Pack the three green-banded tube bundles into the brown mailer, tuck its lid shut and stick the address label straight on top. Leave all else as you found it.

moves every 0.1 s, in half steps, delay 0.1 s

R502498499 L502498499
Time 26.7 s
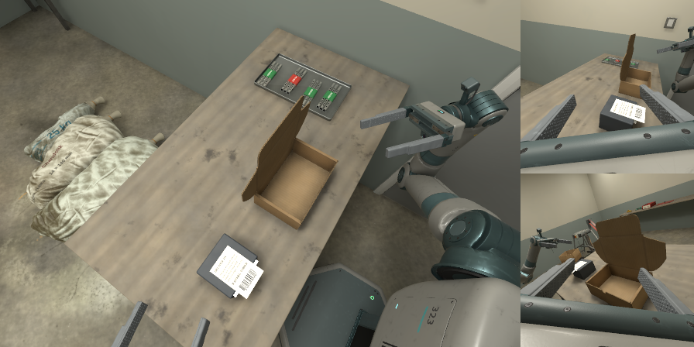C564 R570633336404518480490544589128e641705341 L459640241524525594595476482128e468680121

R502494499 L502494499
R502480499e500482500 L502480499e499482502
R501462498e498464499 L501462498e499464502
R501446498e499448502 L501444498e499448502
R502436499e502438509 L502436499e495442503
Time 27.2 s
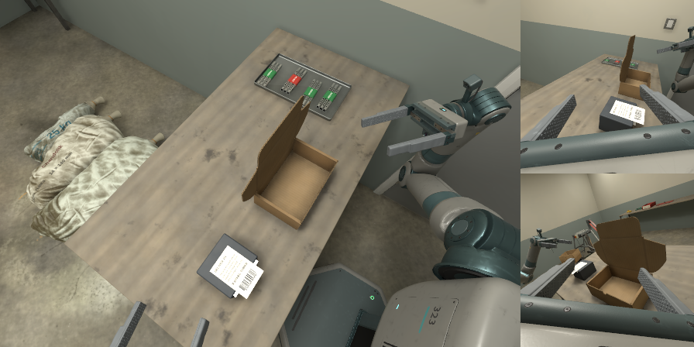C564 R570630336404518480490544589128e642702342 L459637241524525594595476482128e468677121

R502438499e502442507 L502440499e495444503
R502442499e501444504 L502442499e497446503
R501446498e500450500 L501446498e499448502
R501448498e499450498 L501446498e499450502
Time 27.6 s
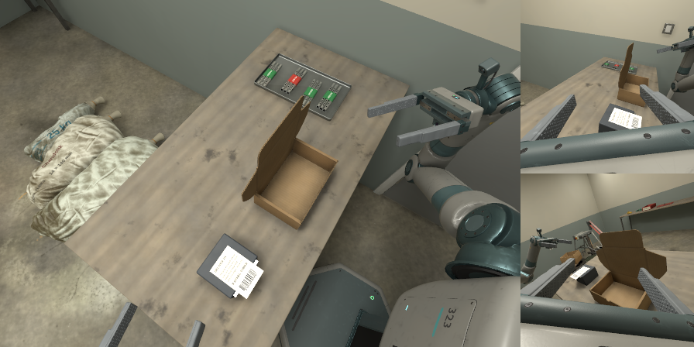C564 R570620336404518480490544589128e642691343 L459626241524525594595476482128e467667121

R502456499e495458490 L501456498e504454499
R502474499e493474488 L502472499e507470498
hold
L502498499
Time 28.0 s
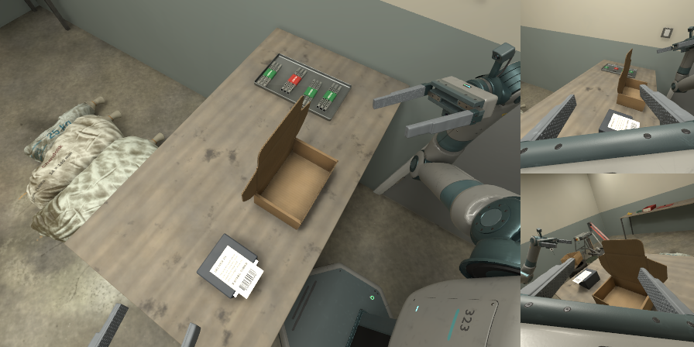C564 R570612336404518480490544589128e641684342 L458619241524525594595476482128e468659121

hold
hold
hold
hold
B501494500
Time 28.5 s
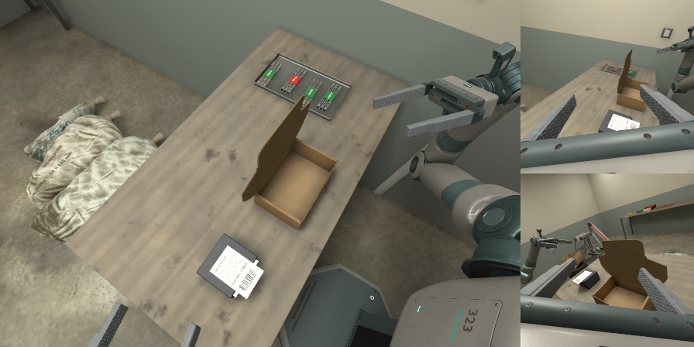C564 R570612336404518480490544589128e641684341 L459619241524525594595476482128e468659121

B502481499
B504465498
B506453498
R509502511 B507444497
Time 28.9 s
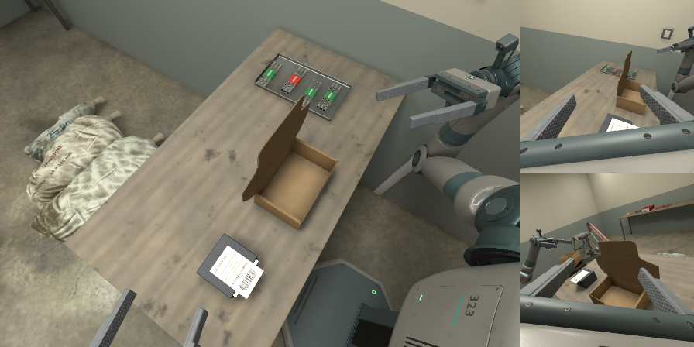C564 R574612344404518481490543590128e645684348 L462619249524525594595476481128e471659128

B507441497
B507444497
B506453498
B504464498
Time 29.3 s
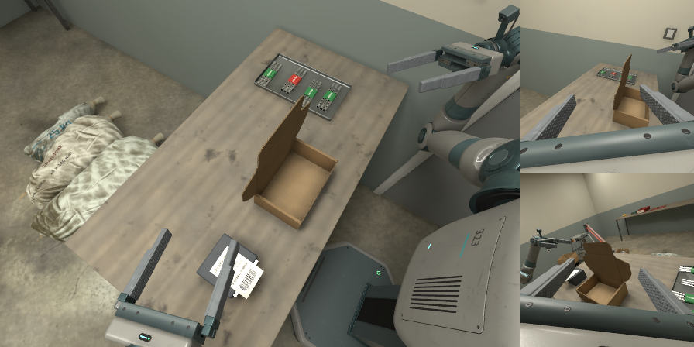C564 R586612368403518481491544589128e656684370 L474618275525525593595476481128e480659151

B502478499
hold
hold
hold
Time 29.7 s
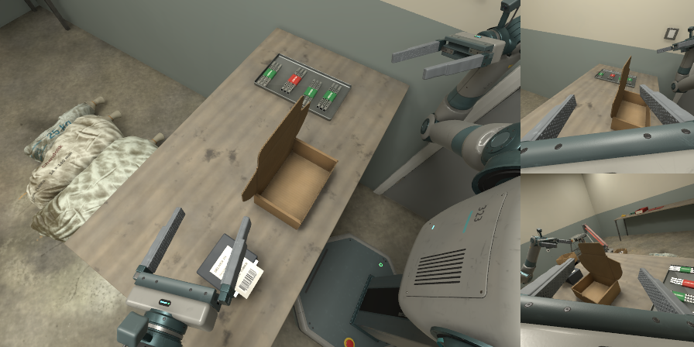C564 R590612375403518481491544589128e661683379 L477619282525525593595476481128e485659161

hold
hold
hold
hold
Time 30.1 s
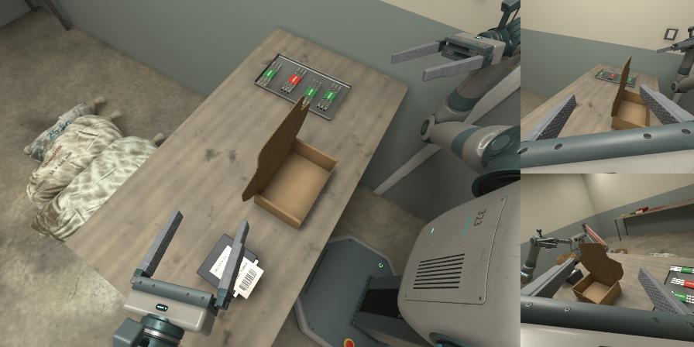C564 R590612375403518481491544589128e661684379 L477619281525525593595476481128e485659161

hold
hold
hold
hold
R492506512499506498460
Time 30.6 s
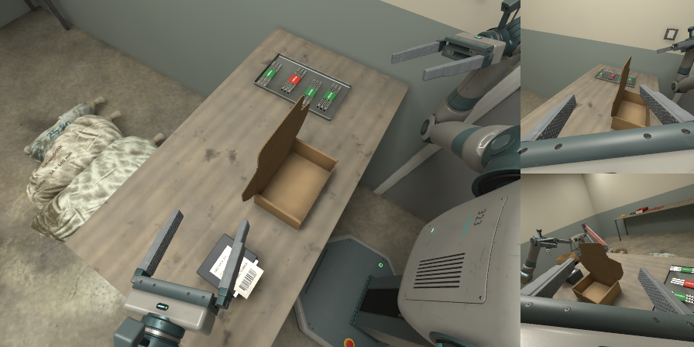C564 R590612375403518481491544589128e661684379 L477619281525525593595476481128e485659161

R481518530494514492460
R459536561490528484460
R439552590484542476466
R424566613482552470500
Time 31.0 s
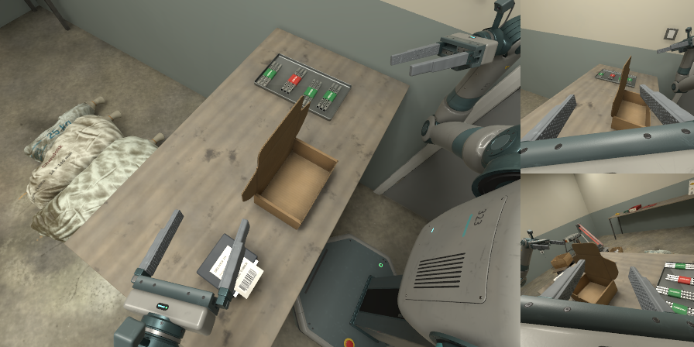C564 R586615379403522488499547588080e662684378 L477619281525525593595476481128e485659161

R419574624479558466500
R417578630479562465500e504456543
R419578630479564466500e490446553
R420578628481564467500e474434565
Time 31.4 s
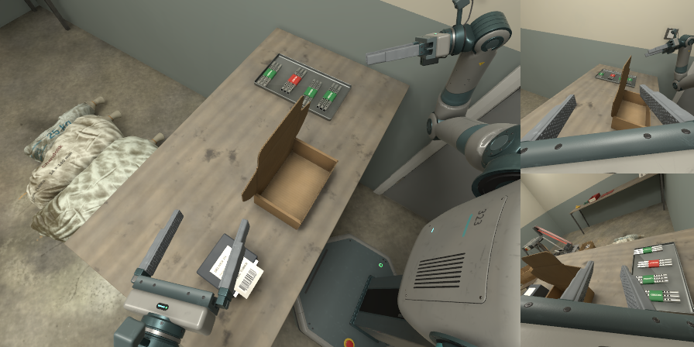C564 R572627400409540514535553577054e664679383 L477619281525525593595476481128e485659161

R421578624481564467500e455426572
R423576619481562465500e433424576
R424572613481562467500e403432571
R423570604481560467500e374448558
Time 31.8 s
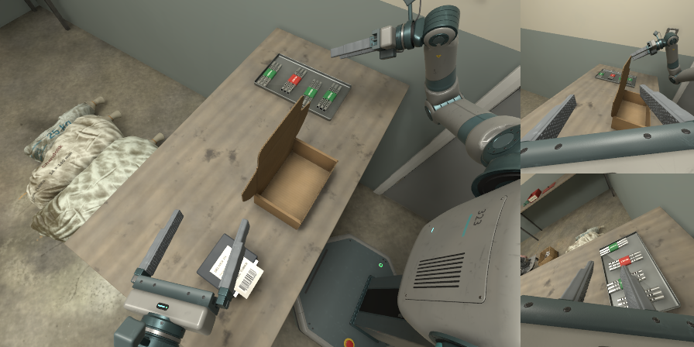C564 R558641421430560537570551551054e658667394 L477619281525525593595476481128e485659161

R421568595481560467500e347462544
R416568585481560467500e325472527
R407568572479560466500e314466515
R398566555479560466500e319442512
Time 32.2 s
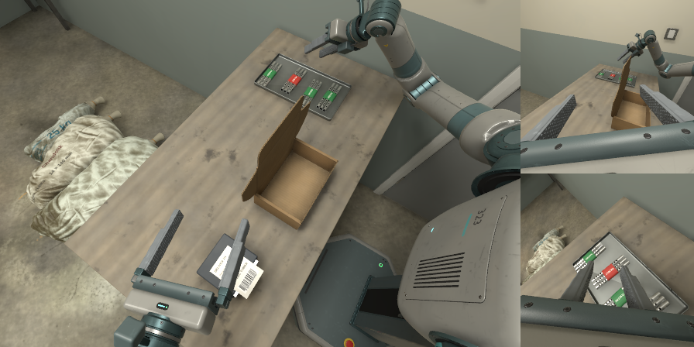C564 R544654439459577548591538516054e634659403 L477619281525525593595476481128e485659161

R392560532481560467500e326416510
R394554512483558468500e333406500
R397546496484552470500e334406483
R402540485485546475500e338410468
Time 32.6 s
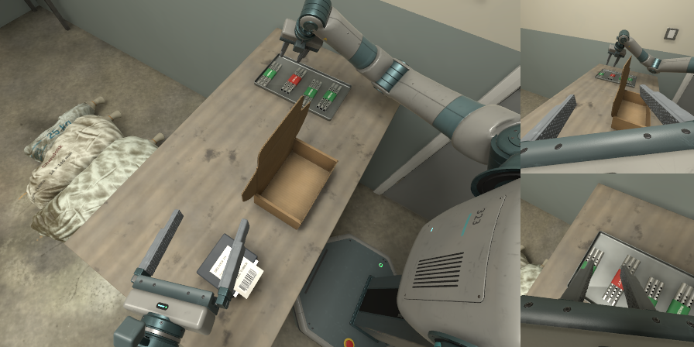C564 R526666447493589546596518479054e604648405 L477619281525525593595476481128e485659160

R417530483489538480500e359418462
R438520485492530485500e386430462
R463510491496518493500e428452474
R483502495e461478484
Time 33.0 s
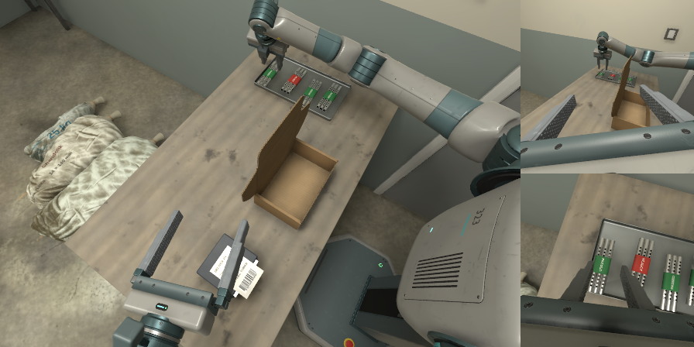C564 R511673444517591537589502455054e579633399 L477619281525525593595476481128e485659160

R496498499500502500500e483490493
R501498498
hold
R502500499500500500503
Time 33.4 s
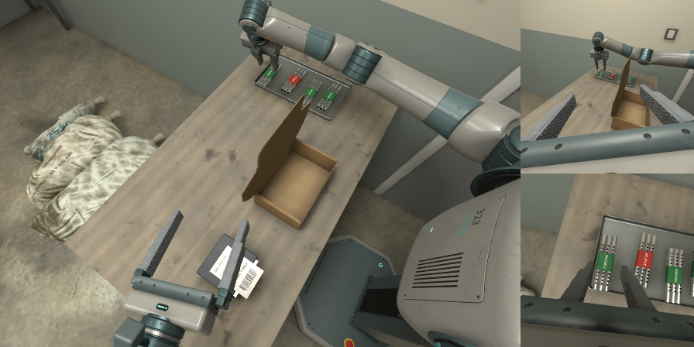C564 R509673444520591536587500451054e575630397 L477619281525525593595476481128e485659160

R503510503
R505526510e502498501
R507548517499498502500e510498507
R510564522e512496510
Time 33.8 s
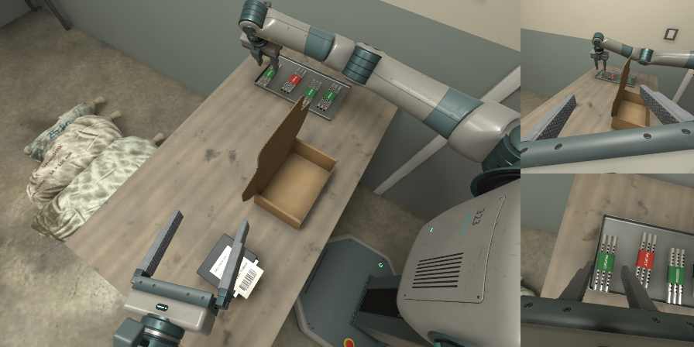C564 R508675444520591536587500451057e575631398 L477619281525525593595476481128e485659160

R509564517e510498507
R509554513e503500503
R507532506
R505518504500500500460
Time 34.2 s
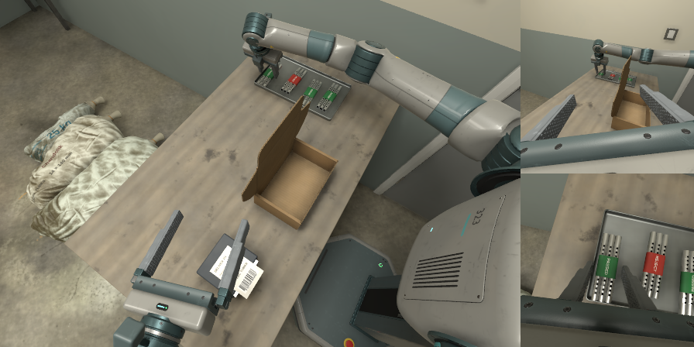C564 R510685448520591536588500452056e578630399 L477619281525525593595476481128e485659160

R505518504499500498460
R508518502499500498460
R504524501499500498476
R501524502498500499500
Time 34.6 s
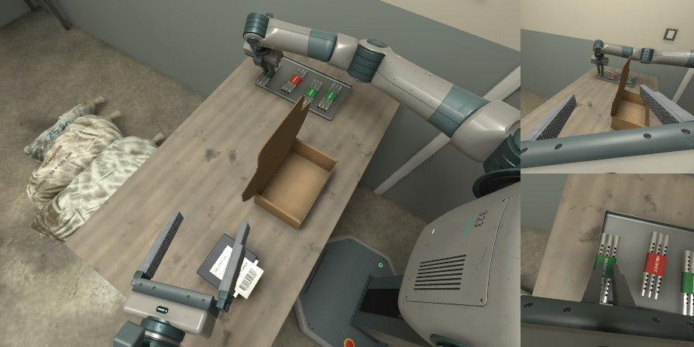C564 R510685448519591536588501452001e578629400 L477618280525525593595476480128e485659161

hold
hold
R501514502
R501502502
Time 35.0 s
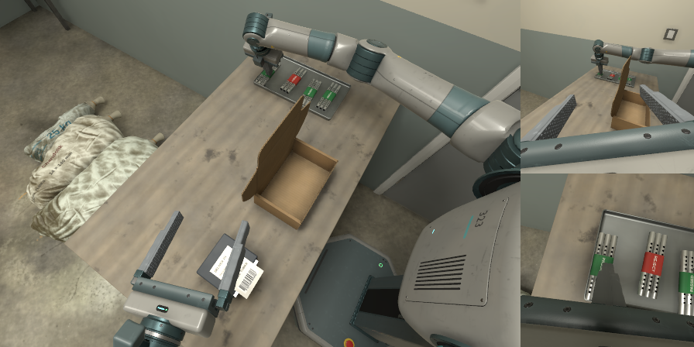C564 R510685448520591536588500452000e578629399 L477619280525525593595476481128e485659161

R501472502
R501436502
R502402501
R505388497e496434507
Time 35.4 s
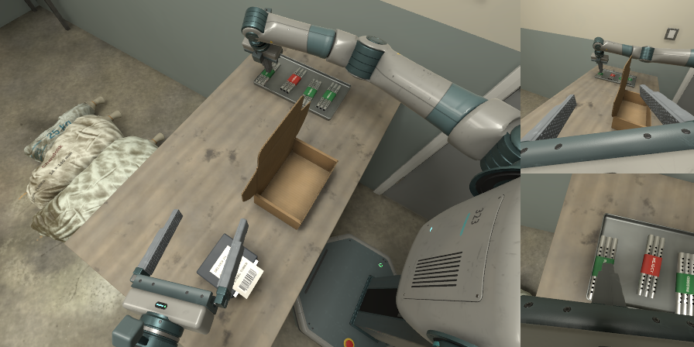C564 R509680449520591535588500452000e578627400 L476619281525525593595476481128e485659161

R505404497e493438504
R504430499e489452501
R502460499
hold
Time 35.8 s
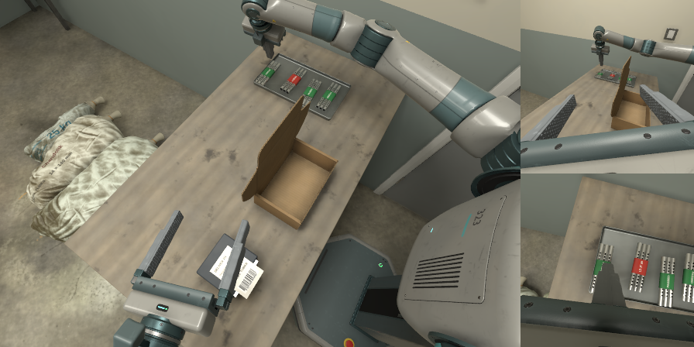C564 R510664448519591536588500452000e578617402 L477619281525525593595476481128e485659160

hold
hold
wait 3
R504498499
hold
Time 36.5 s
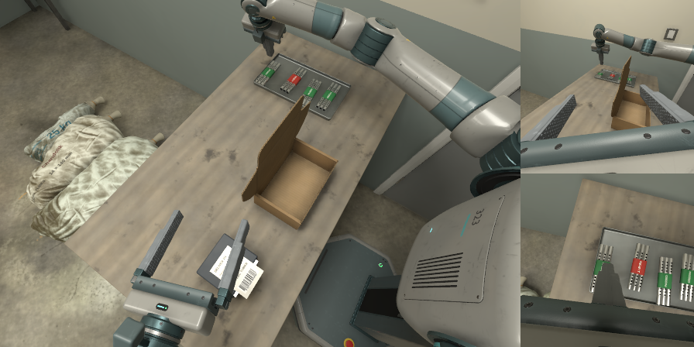C564 R510663448520591535588500452000e578616402 L477619281525525593595476481128e485659160

hold
hold
R503512503
R502528507500502500500
R502556515500506500500
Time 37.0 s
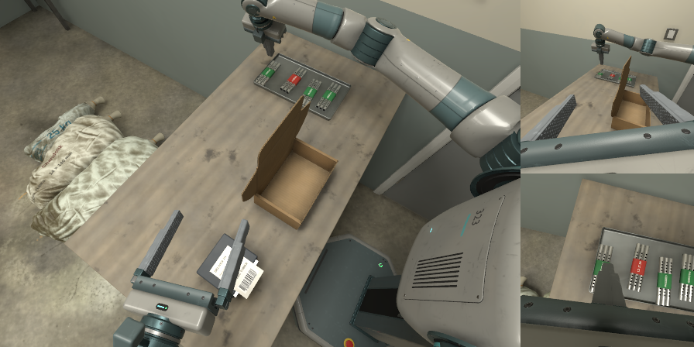C564 R510663448520591535588500452000e578616402 L477619281525525593595476481128e485659160

R501578519500508500500
R501586517
R501578511500504500500
R503560505
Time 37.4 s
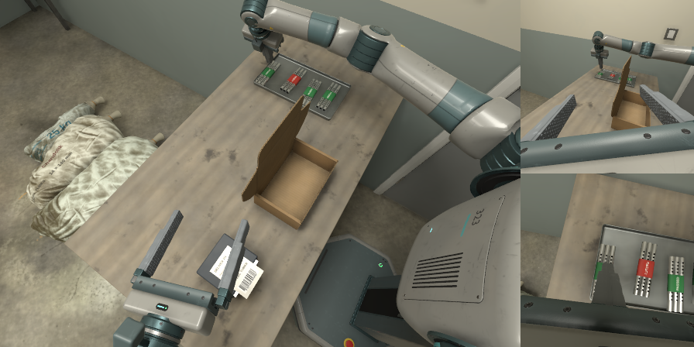C564 R510675451521591534586499449000e576621400 L477619281525525593595476481128e485659160

R501544502
R504530501
R502520499
R502510499
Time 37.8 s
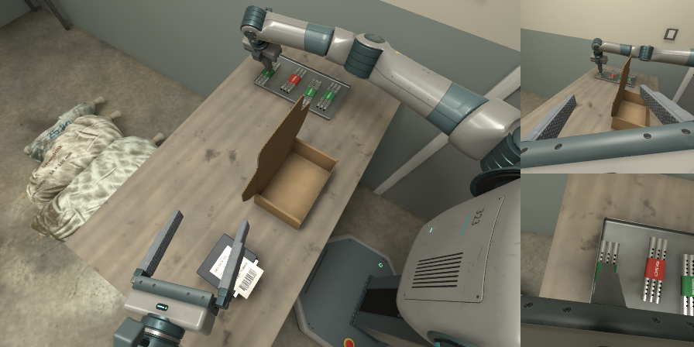C564 R510684452522591534585499448000e575625399 L477619281525525593595476481128e485659160

hold
hold
hold
R509506497
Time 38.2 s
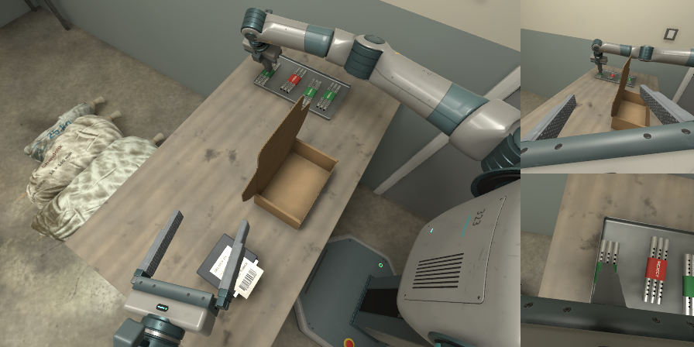C564 R510685452521591535585500448000e575626399 L477619281525525593595476481128e485659160

R517506493
R526506491
R531506488
R531506488
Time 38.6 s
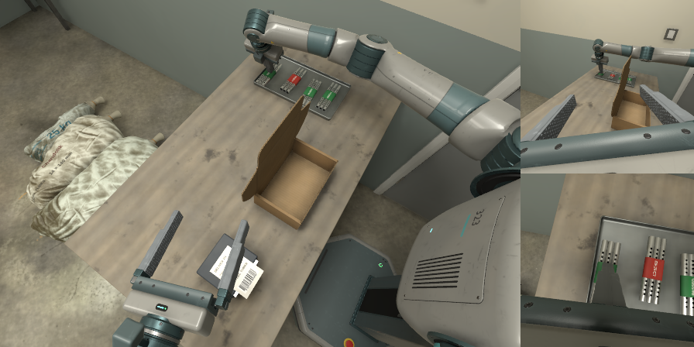C564 R512685451521591535585500448000e578626400 L477619281525525593595476481128e485659160

R530506490
R526506491
R523506492
R516506494
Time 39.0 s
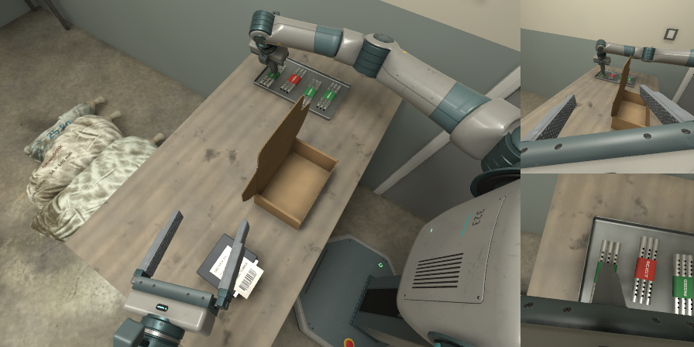C564 R516685449521591535586500448000e583628403 L477619281525525593595476481128e485659160

hold
hold
hold
R507496498500502500540
R505486497500502500540
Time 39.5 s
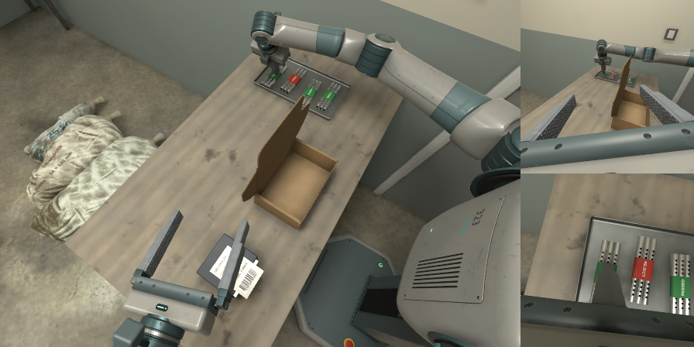C564 R517685449521591535585500448000e585628404 L477619281525525593595476481128e485659160

R502478492500502500540
R495474488500504500529
R492480485
R491486487500504500500
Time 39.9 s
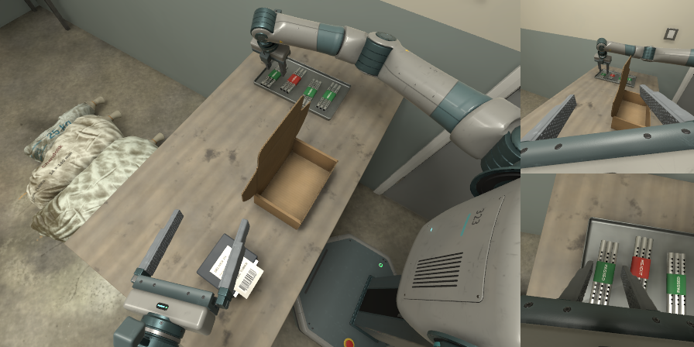C564 R517682448522591535584500446056e585627404 L477619281525525593595476481128e485659160

hold
R499496496500502500500
hold
hold
R502504499
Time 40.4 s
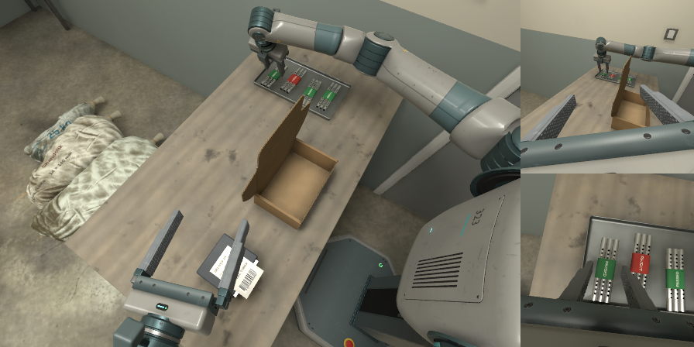C564 R515681447522591534584500445056e583626403 L477619281525525593595476481128e485659160

R502514499
R502526499
R502530499
R502528499
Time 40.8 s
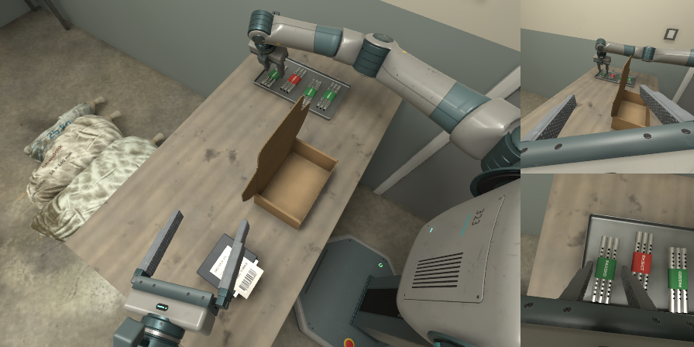C564 R515684447522591534584500445056e583627403 L477619281525525593595476481128e485659160

R502524499
hold
hold
hold
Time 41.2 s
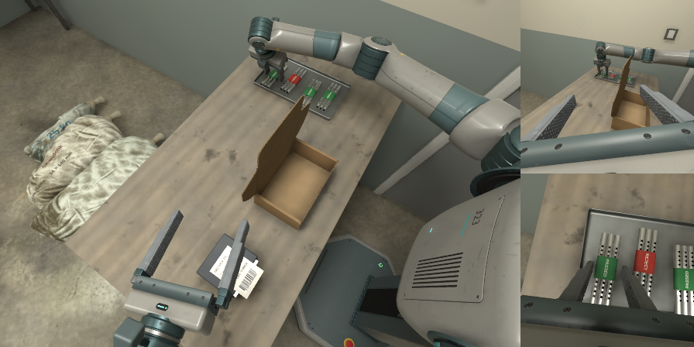C564 R515688447522591534584500445056e583630402 L477619281525525593595476481128e485659160

R502498499500500500460
R502498499500500500460
R502498499500500500460
R502498501500500500490
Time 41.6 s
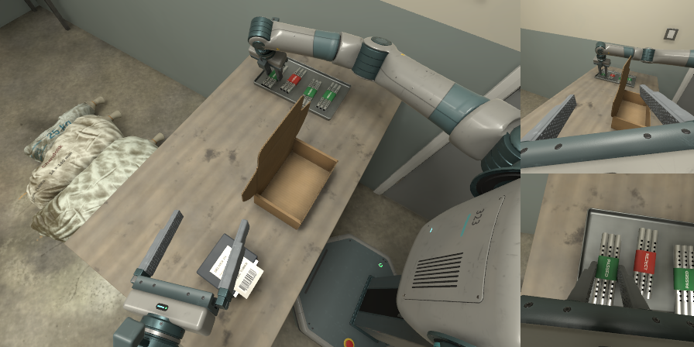C564 R515688447522591534584500445042e583630402 L477619281525525593595476481128e485659160

R502498501500500500490
R502498501500500500490
R502496499
R502486499
R502470499
R502440499
R502414499
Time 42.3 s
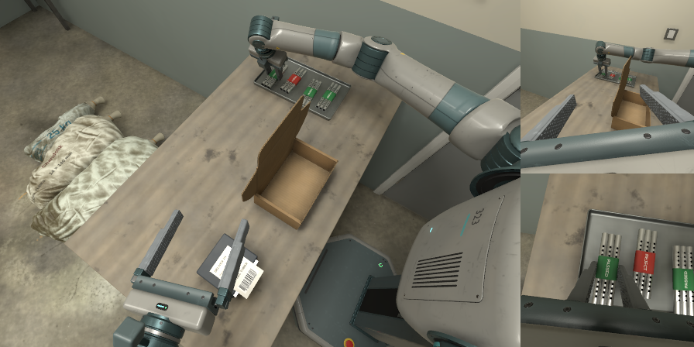C564 R515686447523591534584500445042e583629402 L477619281525525593595476481128e485659160

R502394499e490436505
R502392499e488428505
R502412499e489432503
R502438499e494450500
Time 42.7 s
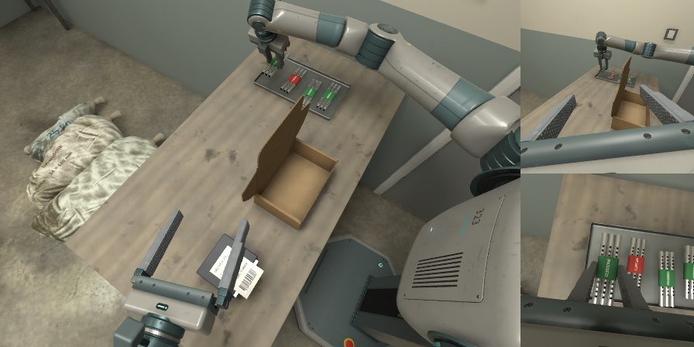C564 R515670447522591534584500445042e583619404 L477619281525525593595476481128e485659160

R502466499e496468499
hold
hold
hold
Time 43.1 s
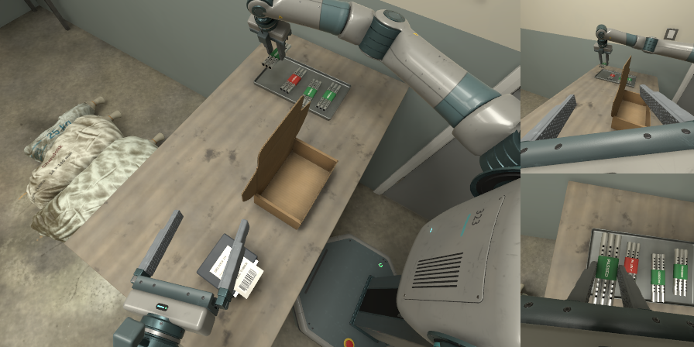C564 R515663446523591534584500445042e583613404 L477619281525525593595476481128e485659160

hold
B497500500
B487499499
R504496499 B472497498
B458496498
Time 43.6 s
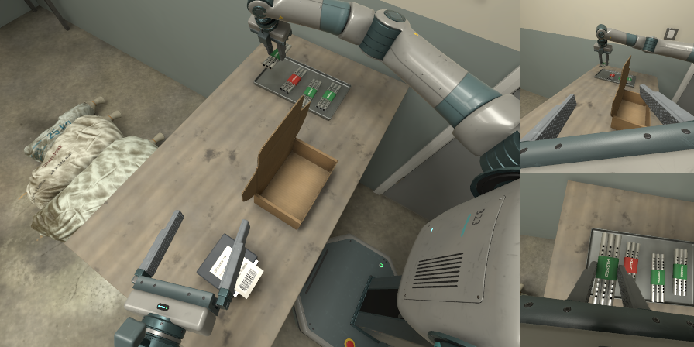C564 R516663446523591534584499445042e585612404 L477619281526525593595476481128e486659160

B448495497
B441495496
B438495496
B440495497
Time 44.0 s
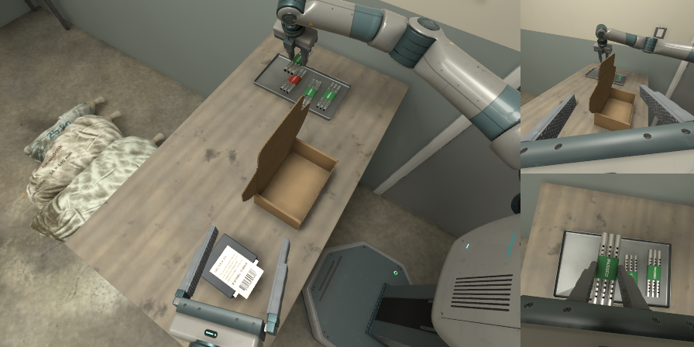C564 R538662437523591534583500444042e606612395 L498618272526525593595476480128e504659151

B446495497
B456496498
B467497498
B481498499
